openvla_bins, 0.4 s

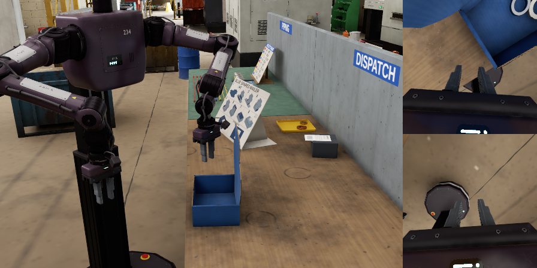R -298 196 1290, 4 94 34, -66 27 -70, 30. L 25 89 1607, 5 94 33, -65 28 -71, 31. Base. Camera 759, -4 -94 -34

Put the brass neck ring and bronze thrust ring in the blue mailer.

128 128 128 128 128 128 70 140 97 197 128 127 129 72 128 128 128
